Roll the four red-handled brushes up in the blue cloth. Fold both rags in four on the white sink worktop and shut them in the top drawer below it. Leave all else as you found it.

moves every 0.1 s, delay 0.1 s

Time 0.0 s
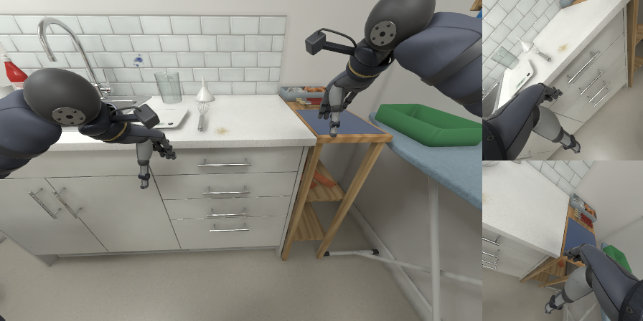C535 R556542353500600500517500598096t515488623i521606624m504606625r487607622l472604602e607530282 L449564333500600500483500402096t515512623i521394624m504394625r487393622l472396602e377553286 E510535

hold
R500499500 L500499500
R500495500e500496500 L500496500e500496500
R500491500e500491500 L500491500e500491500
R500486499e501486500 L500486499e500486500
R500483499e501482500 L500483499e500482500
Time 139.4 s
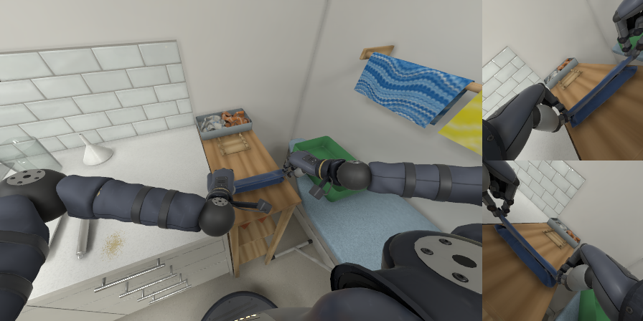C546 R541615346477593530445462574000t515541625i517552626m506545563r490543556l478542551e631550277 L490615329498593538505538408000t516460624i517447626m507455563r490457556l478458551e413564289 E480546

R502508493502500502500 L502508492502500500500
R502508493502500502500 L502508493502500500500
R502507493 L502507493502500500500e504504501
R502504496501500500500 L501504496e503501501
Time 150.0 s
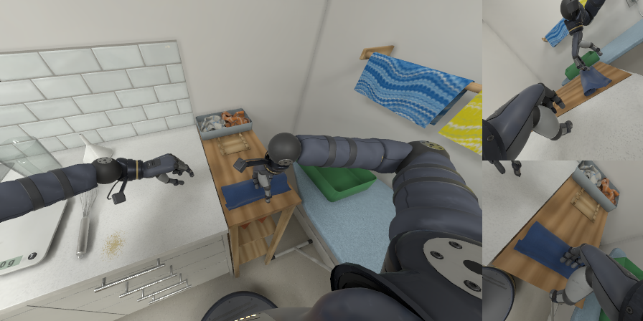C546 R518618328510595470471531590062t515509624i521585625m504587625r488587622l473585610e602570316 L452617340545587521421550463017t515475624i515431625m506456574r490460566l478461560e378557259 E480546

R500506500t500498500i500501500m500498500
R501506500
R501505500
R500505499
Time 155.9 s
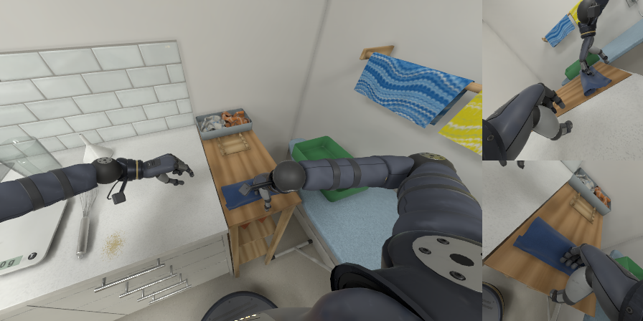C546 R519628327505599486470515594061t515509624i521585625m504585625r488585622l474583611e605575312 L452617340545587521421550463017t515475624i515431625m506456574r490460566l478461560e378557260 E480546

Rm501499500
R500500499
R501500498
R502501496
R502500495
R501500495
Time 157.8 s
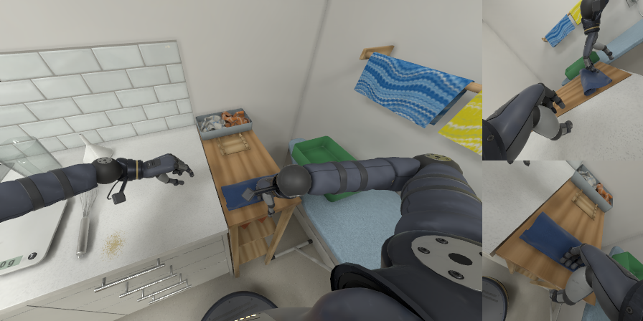C546 R521627321506598482470519593060t515509624i521584625m504584625r488585622l474583611e607574311 L452617340545587521421550463017t515475624i515431625m506456574r490460566l478461560e377557259 E480546

R502499496496500499500
R502499496496500498500
R502499496496500498500
R501499496496500499500
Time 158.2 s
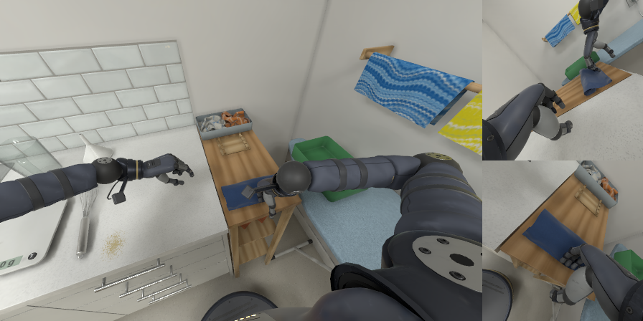C546 R521626319508597477470524592060t515509624i521584625m504584625r488585622l474583611e607574311 L452617340545587521421550463017t515475624i515431625m506456574r490460566l478461560e377557259 E480546

R501499496496500499500
R501499496497500499500
R501499496497500499500
R502498496496500499500
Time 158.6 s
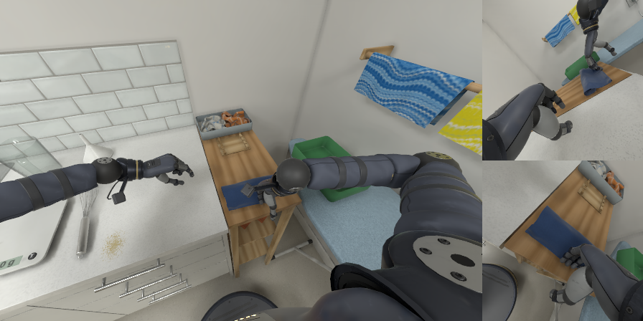C546 R522626317509595471471530591060t515509624i521584625m504584625r488585622l474583611e606573311 L452617340545587521421550463017t515475624i515431625m506456574r490460566l478461560e378557259 E480546

R502499496496500499500
R502499496496500499500
R501500496496500498500
R501499496496500498500
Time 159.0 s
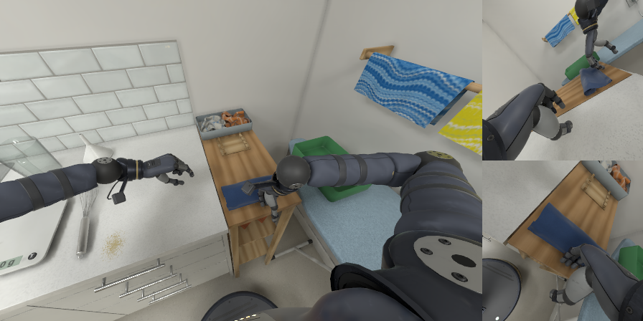C546 R523626315511594466471535589060t515509624i521584625m504584625r488585622l474583611e607573311 L452617340545587521421550463017t515475624i515431625m506456574r490460566l478461560e378557259 E480546

R501499496496500499500
R502499497496500499500
R502499497496500499500
R501499497
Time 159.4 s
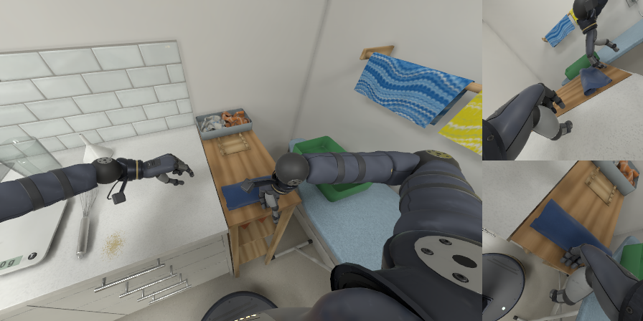C546 R524625314512591461472541587060t515509624i521584625m504584625r488585622l474583611e606573312 L452617340545587521421550463017t515475624i515431625m506456574r490460566l478461560e378557259 E480546

hold
hold
R499498502502500500500
R498495504504500501500
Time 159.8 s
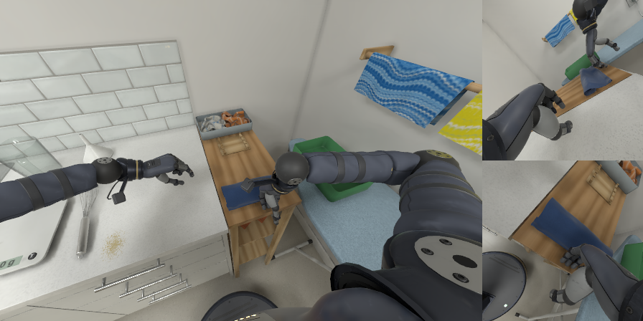C546 R524625313513591460472542586060t515509624i521584625m504584625r488585622l474583611e606573312 L452617340545587521421550463017t515475624i515431625m506456574r490460566l478461560e378557259 E480546

R497495506505500501500
R497496507505500502500
R497497508506500502500
R497499509507500502500
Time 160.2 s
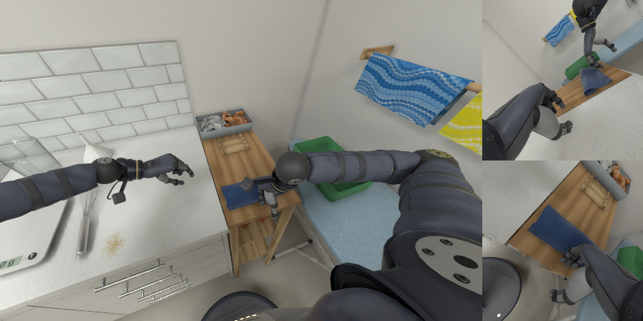C546 R522623317510594468471534590060t515509624i521584625m504584625r488585622l474583611e606572312 L452617340545587521421550463017t515475624i515431625m506456574r490460566l478461560e378557259 E480546

R496502510507500502500
R496503510507500502500
R497505509506500502500
R497506507505500502500
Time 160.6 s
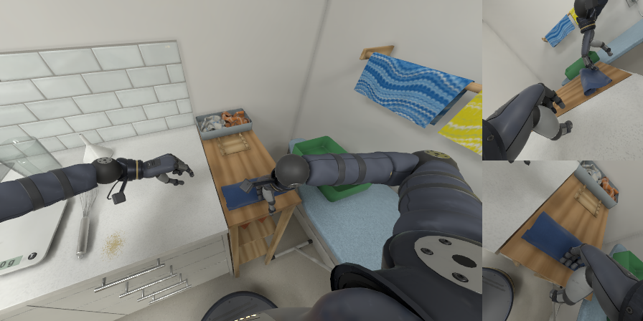C546 R521624321508597477470524592060t515509624i521584625m504584625r488585622l474583611e606573312 L452617340545587521421550463017t515475624i515431625m506456574r490460566l478461560e378557259 E480546

R498507506504500501500
R498506505503500501500
R499504503
hold
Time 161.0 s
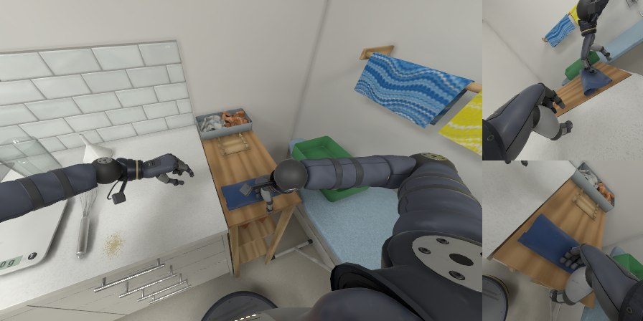C546 R520627324506598482470519593060t515509624i521584625m504584625r488585622l474583611e606575311 L452617340545587521421550463017t515475624i515431625m506456574r490460566l478461560e378557259 E480546

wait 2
R500500500
R500502500
R500503499
R500503499
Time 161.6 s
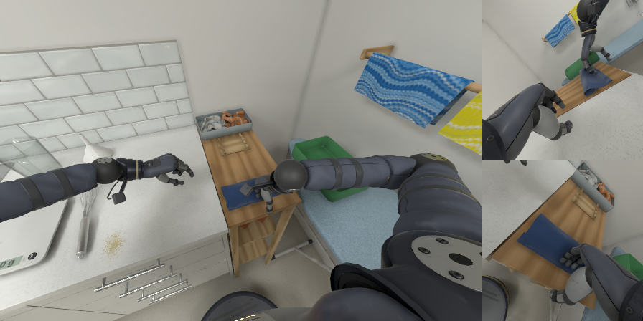C546 R520627324506598482470519593060t515509624i521584625m504584625r488585622l474583611e606575311 L452617340545587521421550463017t515475624i515431625m506456574r490460566l478461560e378557259 E480546

R500504499i500501500m499501500
hold
hold
hold
